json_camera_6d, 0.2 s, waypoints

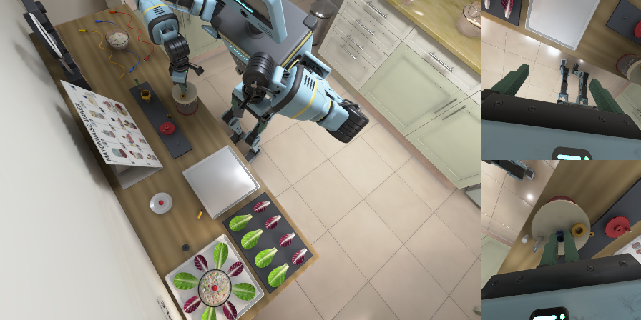R -253 -326 1006, -11 38 92, -7 92 -38, 12. L 24 -140 753, -10 38 92, -71 -67 20, 110. Base. Camera 1819, 10 -38 -92
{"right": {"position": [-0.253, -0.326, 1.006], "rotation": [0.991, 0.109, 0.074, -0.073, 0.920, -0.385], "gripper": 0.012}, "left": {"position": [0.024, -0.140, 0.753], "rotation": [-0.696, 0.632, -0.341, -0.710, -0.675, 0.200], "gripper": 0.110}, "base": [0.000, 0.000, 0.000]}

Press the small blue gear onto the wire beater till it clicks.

{"right": {"position": [-0.253, -0.325, 1.008], "rotation": [0.991, 0.109, 0.073, -0.073, 0.920, -0.385], "gripper": 0.000}, "left": {"position": [0.024, -0.140, 0.753], "rotation": [-0.696, 0.632, -0.341, -0.710, -0.675, 0.200], "gripper": 0.110}, "base": [0.000, 0.000, 0.000]}
